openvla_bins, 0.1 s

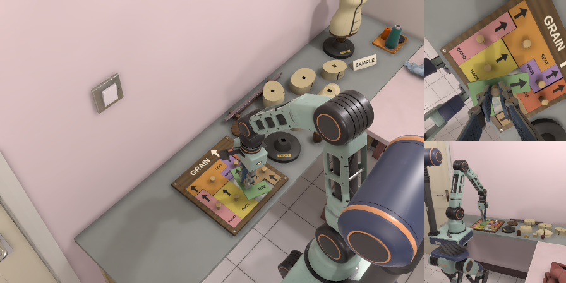R 111 125 1427, -1 62 78, -51 -67 53, 16. Base. Camera 1284, 0 -62 -78

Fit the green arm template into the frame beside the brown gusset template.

132 129 136 129 115 112 0 128 128 128
